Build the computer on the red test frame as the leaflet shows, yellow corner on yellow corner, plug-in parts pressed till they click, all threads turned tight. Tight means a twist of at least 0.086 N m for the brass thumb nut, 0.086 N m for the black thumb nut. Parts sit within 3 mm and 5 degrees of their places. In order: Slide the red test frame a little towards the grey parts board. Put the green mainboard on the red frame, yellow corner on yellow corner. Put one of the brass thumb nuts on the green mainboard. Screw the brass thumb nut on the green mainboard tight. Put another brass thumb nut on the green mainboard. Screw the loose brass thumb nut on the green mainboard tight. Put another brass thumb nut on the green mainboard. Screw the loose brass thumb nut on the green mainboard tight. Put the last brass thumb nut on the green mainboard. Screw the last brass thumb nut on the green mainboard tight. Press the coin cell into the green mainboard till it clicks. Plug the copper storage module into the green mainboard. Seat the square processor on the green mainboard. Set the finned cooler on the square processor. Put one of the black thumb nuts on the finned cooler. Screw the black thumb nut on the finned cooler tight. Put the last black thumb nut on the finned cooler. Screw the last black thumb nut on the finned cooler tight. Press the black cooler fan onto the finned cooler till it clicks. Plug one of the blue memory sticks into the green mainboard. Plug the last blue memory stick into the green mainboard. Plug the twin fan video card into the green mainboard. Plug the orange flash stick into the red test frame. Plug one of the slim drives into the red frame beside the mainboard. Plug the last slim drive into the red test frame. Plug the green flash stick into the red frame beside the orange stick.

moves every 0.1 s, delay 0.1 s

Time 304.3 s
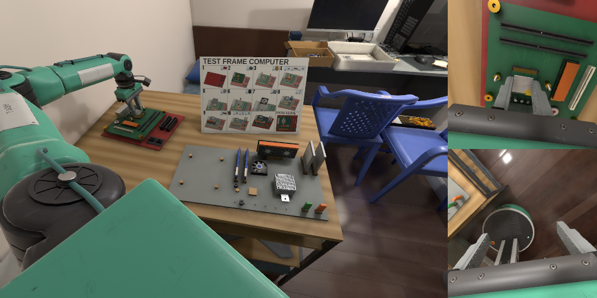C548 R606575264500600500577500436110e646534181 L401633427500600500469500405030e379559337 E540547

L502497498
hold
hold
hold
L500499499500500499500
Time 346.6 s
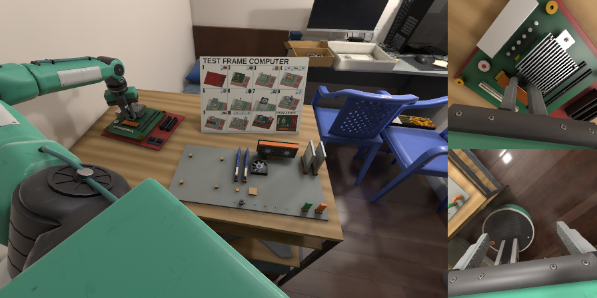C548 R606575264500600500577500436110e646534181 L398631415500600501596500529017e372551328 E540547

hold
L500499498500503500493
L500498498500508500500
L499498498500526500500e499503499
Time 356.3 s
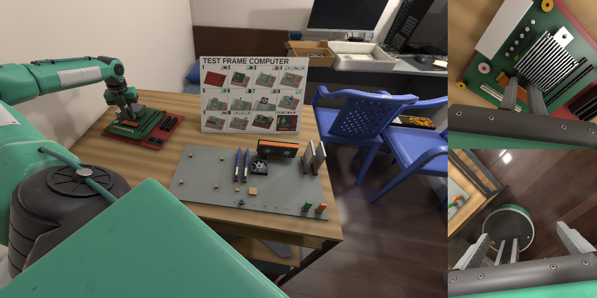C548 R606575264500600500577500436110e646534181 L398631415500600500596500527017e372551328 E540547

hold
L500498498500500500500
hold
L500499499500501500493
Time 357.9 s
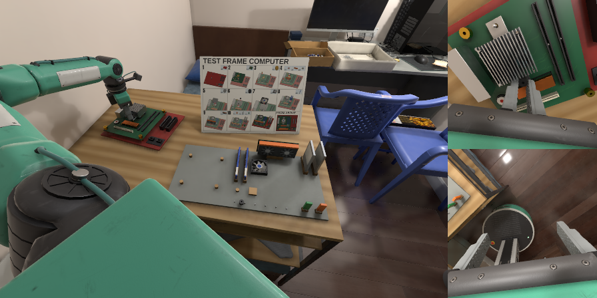C548 R606575264500600500577500436110e646534182 L396631415500600500559500419014e371552328 E540547

L500499499500498500510
L500499498500493500503
L501499498501475500500
L502498497501456500500
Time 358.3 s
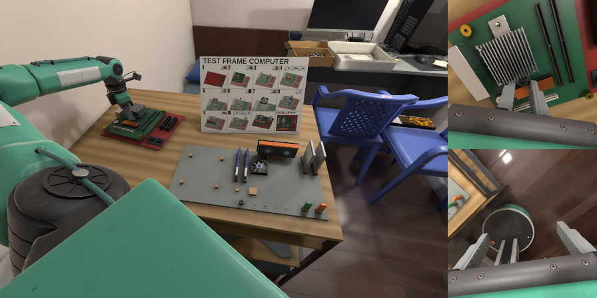C548 R606575264500600500577500436110e646534181 L396632415500600500571500429017e371552328 E540547

L503498497501446499500
L503498498500444499500
L502498499500443500500
L502499499500447500500
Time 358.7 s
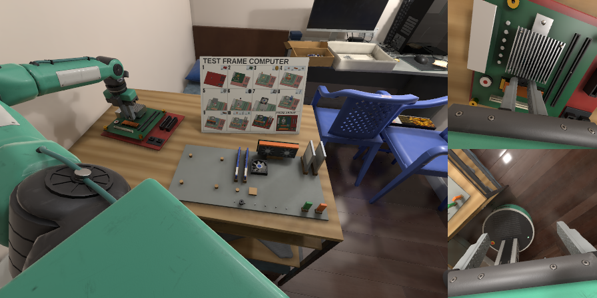C548 R606575264500600500577500436110e646534181 L397631415501600500600499491017e371551328 E540547

L502499499500466500500
hold
hold
hold
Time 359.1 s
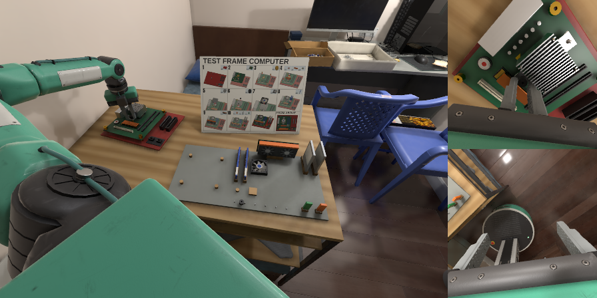C548 R606575264500600500577500436110e646534181 L398631415500600500595500531017e372551328 E540547

L499498499501502500493
L499498499501507500500
L498499498500525500500
L498499498500544500500
L497499499500554500500
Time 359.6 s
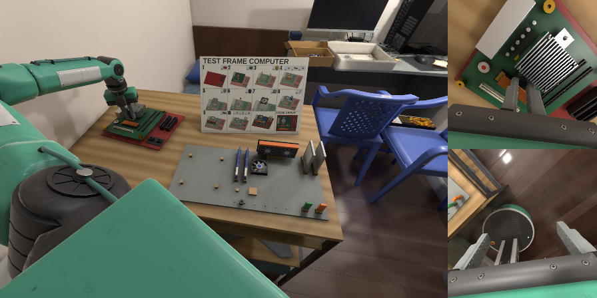C548 R606575264500600500577500436110e646534181 L398631415500600501599499516014e371551328 E540547

L497499499500557501496e500505502
L497499500500557501500
L498498500500553501500
L498499500500533501500
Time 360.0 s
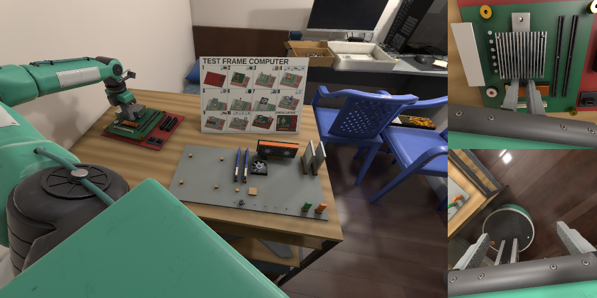C548 R606575264500600500577500436110e646534181 L397632415501600501580500440013e371552328 E540547

L499498499500513500500
hold
hold
L500498498500498501510
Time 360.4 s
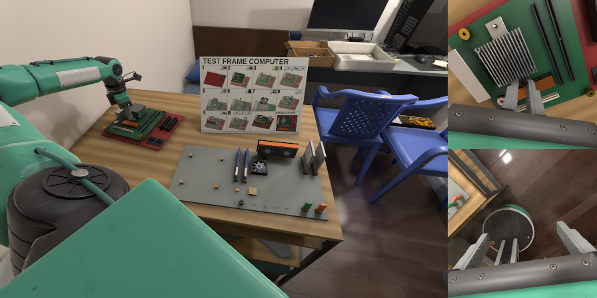C548 R606575264500600500577500436110e646534181 L396632415501600500558500419013e371552328 E540547

L500498498500492501504
L501499498500474500500
L502499498500455499500
L503499498501446500500
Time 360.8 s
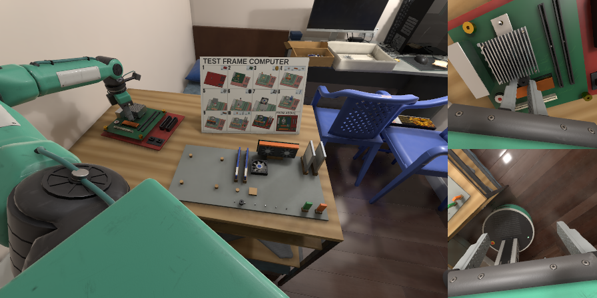C548 R606575264500600500577500436110e646534181 L396632415500600500571500429017e371552328 E540547

L503498498501444500500
L503498498500444500500
L502498498500447499500
L501499499500466500500
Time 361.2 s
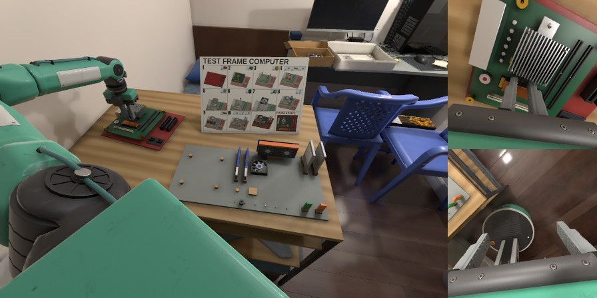C548 R606575264500600500577500436110e646534181 L398632415500600500599500511017e372551328 E540547

L500499499500487500500
hold
hold
L500498499501502500493
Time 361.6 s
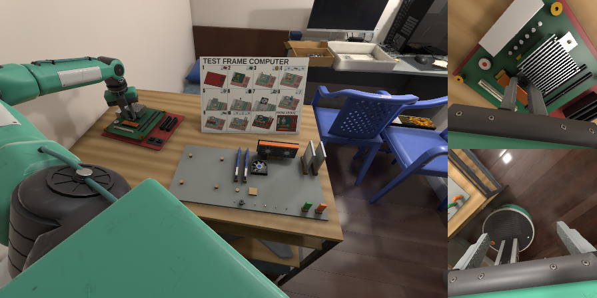C548 R606575264500600500577500436110e646534181 L398632415500600500595500531017e372551328 E540547

L500498499501507500500
L499498498500526500500
L498498498500545500500
L497498499500554500496e499506500
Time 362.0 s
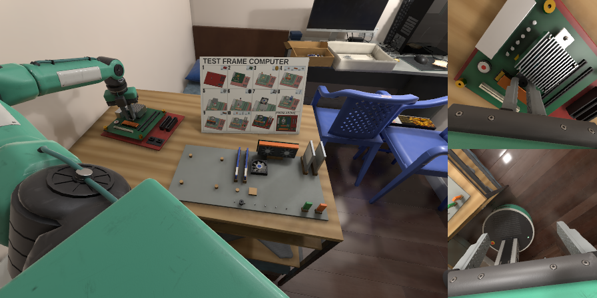C548 R606575264500600500577500436110e646534181 L398632415500600501599499516014e371551328 E540547

L497498499500556501505
L498498500500556501500
L498498500500552501500
L499498500500534500500
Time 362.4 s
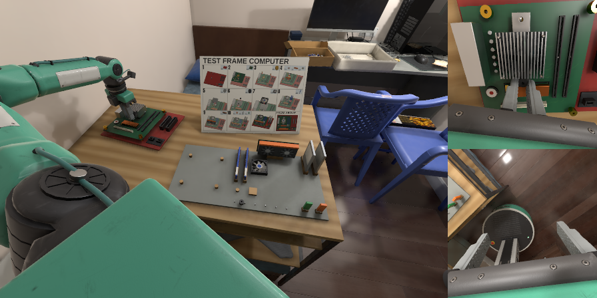C548 R606575264500600500577500436110e646534181 L397631415501600500580500440014e371552328 E540547

L500498499500514500500
hold
hold
L500498498500498500510
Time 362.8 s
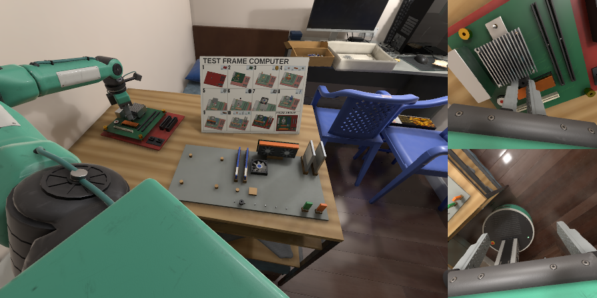C548 R606575264500600500577500436110e646534181 L396632415501600500558500419014e371552328 E540547

L500498498500492500503
L501498498500474500500
L502499498500456500500
L502499498500446500500
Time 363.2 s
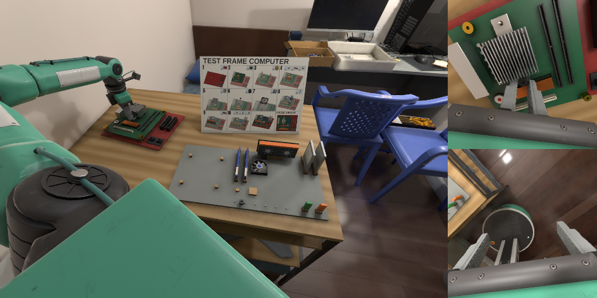C548 R606575264500600500577500436110e646534181 L396631415501600500571500430017e371552328 E540547

L502499498501444500500
L502498498501444500500
L503498498500447500500
L502499499500466500500
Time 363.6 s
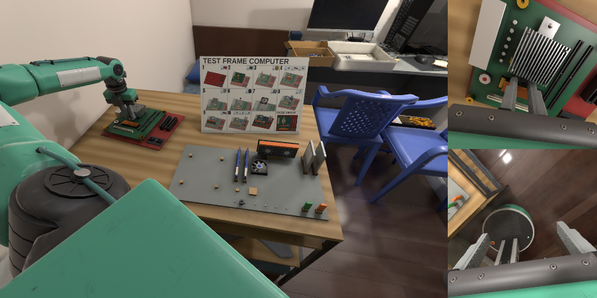C548 R606575264500600500577500436110e646534181 L397631415500600501599500511017e371551328 E540547

hold
hold
L500498498
L500498498500500500493
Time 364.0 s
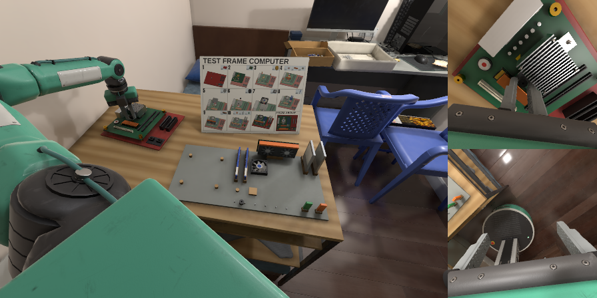C548 R606575264500600500577500436110e646534181 L398632415500600500595500531017e372551328 E540547

L500498498500502500500
L499499498500507500500
L499499498500525500500
L498499498500544500496
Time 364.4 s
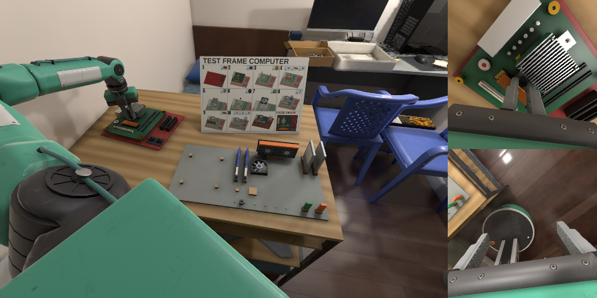C548 R606575264500600500577500436110e646534181 L398631415500600500596500527014e371551328 E540547

L497499499500554500500
L497499500500557500500
L498499500500556501500
L499499501500553501500
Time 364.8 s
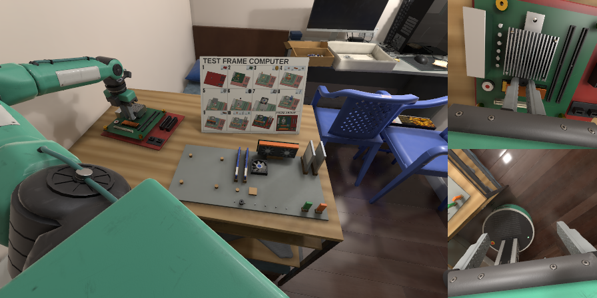C548 R606575264500600500577500436110e646534182 L397631415501600500591499458013e371551328 E540547

L499498500500534501500
L500498499500513500500
hold
hold
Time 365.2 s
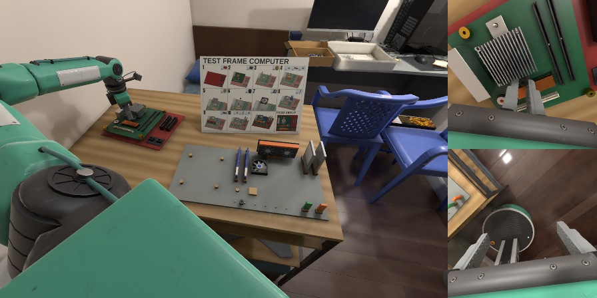C548 R606575264500600500577500436110e646534181 L396631415500600500559500419013e372551328 E540547

L501498499500498500510
L501498499500493500504e499505499
L501499498501475500500
L502499498501456500500
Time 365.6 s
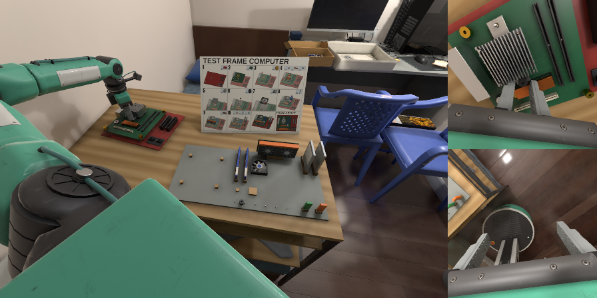C548 R606575264500600500577500436110e646534181 L396631415500600500562500422022e371552328 E540547

L501499497500445500500
L502498498500443499500
L503498498500443499500
L502499498500448500500
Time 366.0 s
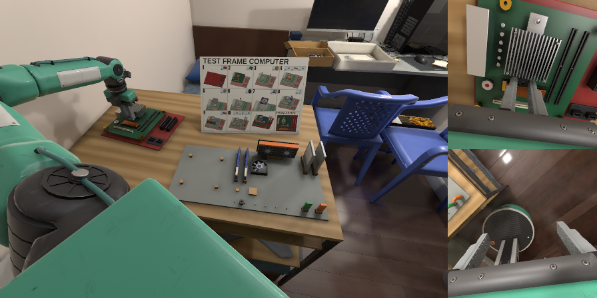C548 R606575264500600500577500436110e646534181 L397632415500600500598500482017e371552328 E540547

L501499499500467500500
L501498499501487500500
hold
hold
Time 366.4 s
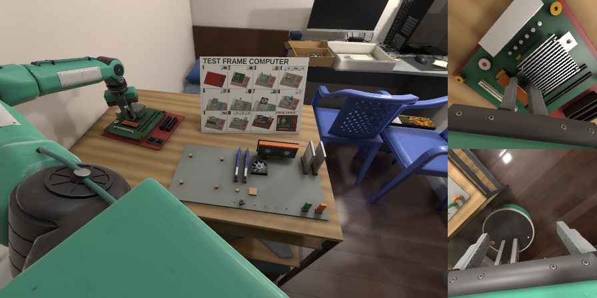C548 R606575264500600500577500436110e646534181 L398632415500600501595499531017e371551328 E540547

L500499499500502500492
L500499499500507500500
L499499499500526500500
L498499499500545500500
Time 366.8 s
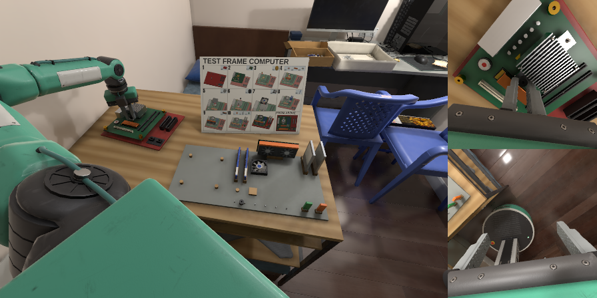C548 R606575264500600500577500436110e646534181 L398632415500600501596500527014e371551328 E540547

L497499499500554500500
L497499499500556500500
L498499500500557501500
L498499500500552501500
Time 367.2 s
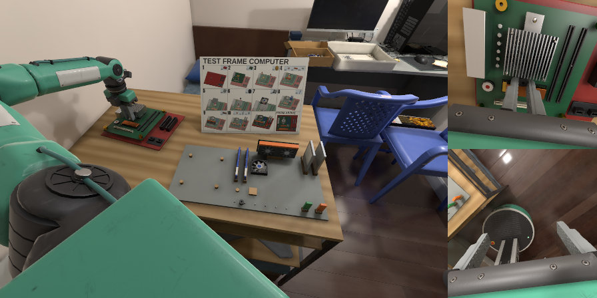C548 R606575264500600500577500436110e646534181 L397632415501600501590499457014e371551328 E540547

L499499500500533501500
L500499499500513500500
hold
hold
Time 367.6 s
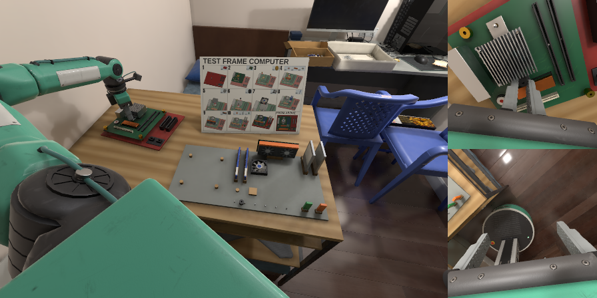C548 R606575264500600500577500436110e646534181 L396632415500600500559500419014e372551328 E540547

L500499499500498500510
L500499498500493500503
L501499498500474500500e500504501
L502498497500455500500
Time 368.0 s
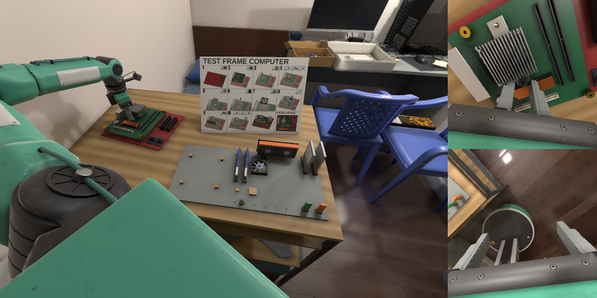C548 R606575264500600500577500436110e646534181 L396632415500600500562500422017e372551328 E540547

L503498498501446500500
L502499498500444500500
L502499498500444500500
L502498499500448500500
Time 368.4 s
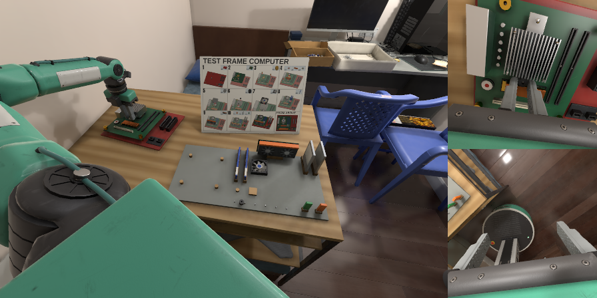C548 R606575264500600500577500436110e646534181 L397632415500600500600500492017e371551328 E540547

L501498499501467500500
L501499499501487500500
hold
hold
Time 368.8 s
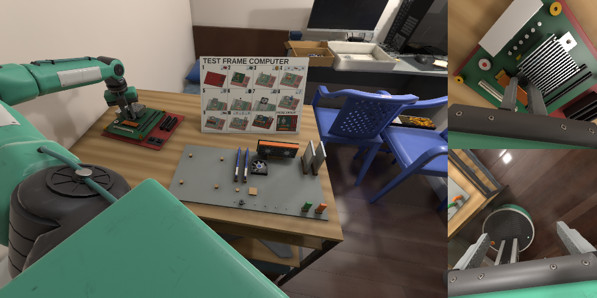C548 R606575264500600500577500436110e646534181 L398632415500600501595500531017e371551328 E540547

L500498498500502500493
L500498498500507500500
L499498498500526500500
L498498498500545500500
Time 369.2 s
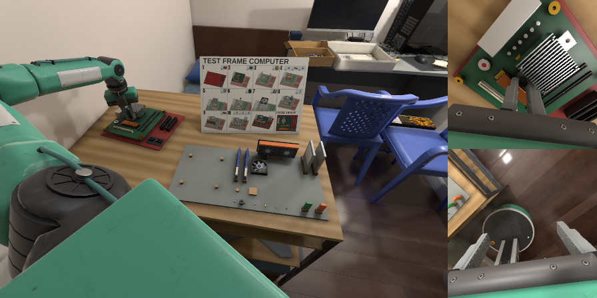C548 R606575264500600500577500436110e646534181 L398632415500600501596500527014e371551328 E540547

L498498499500554500496
L498498500499556500500
L498498500500556500500e501504503
L499498500500553500500
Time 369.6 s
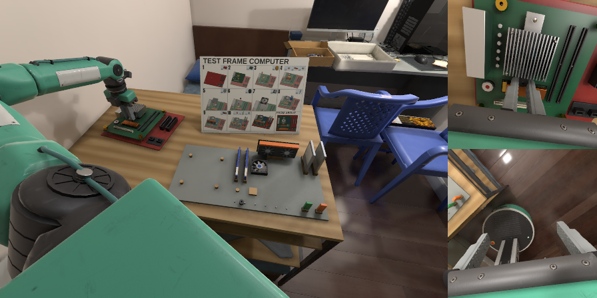C548 R606575264500600500577500436110e646534181 L397632415501600500591500458013e372551328 E540547

L500498500500534500500
L500498499500513501500
hold
hold
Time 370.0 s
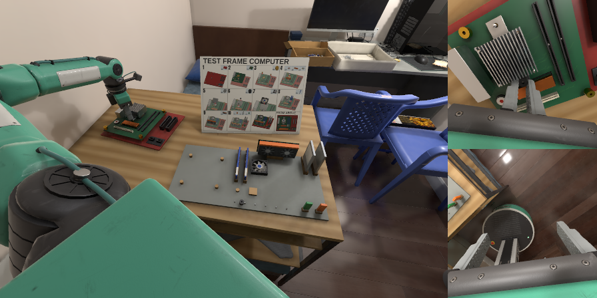C548 R606575264500600500577500436110e646534181 L396632415500600500559500419013e372552328 E540547

L501498499501498499510
L501498499501493499504
L501498498500474500500
L501499497500455500500
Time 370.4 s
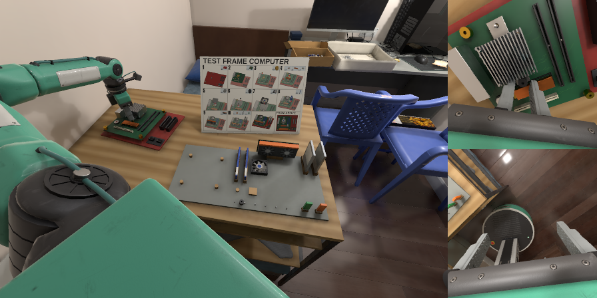C548 R606575264500600500577500436110e646534181 L397632415501600501562500422020e371551328 E540547

L502499497500446500500
L502499497500444500500
L502498498500444500500
L502498499501447500500e500505502
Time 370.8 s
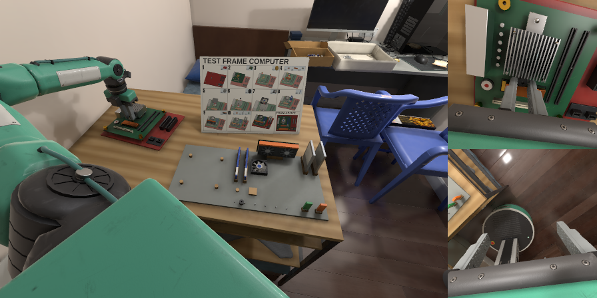C548 R606575264500600500577500436110e646534181 L397632415500600500598500481017e372551328 E540547

L502499499501466500500
hold
hold
hold
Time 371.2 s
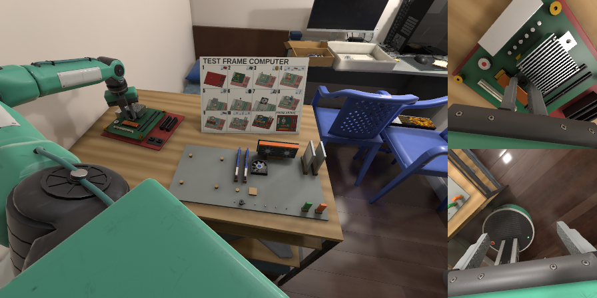C548 R606575264500600500577500436110e646534181 L398632415500600501595500531017e371552328 E540547

L500498499500502500492
L500498499500507500500
L499498499500525500500
L498498499500545500500
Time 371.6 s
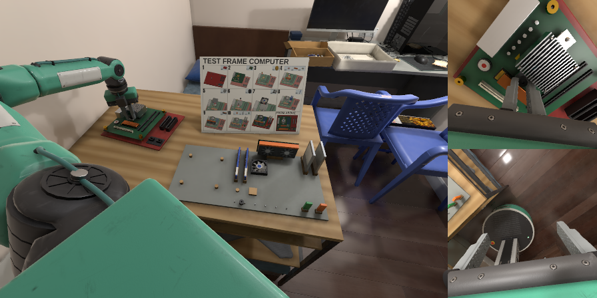C548 R606575264500600500577500436110e646534181 L398632415500600501597500523014e371552328 E540547

L498498499500554500500
L498498500500556500500
L498498500500557500500
L498498500500553500500
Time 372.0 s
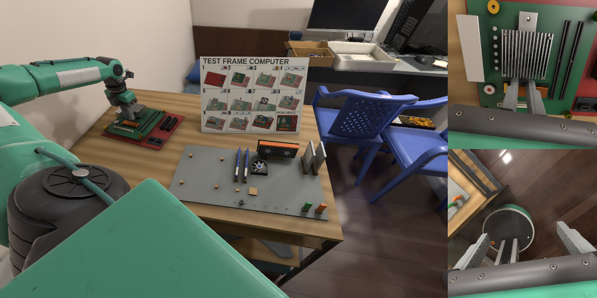C548 R606575264500600500577500436110e646534181 L397632415501600501580500440014e371551328 E540547

L500498499500500500500
hold
hold
hold
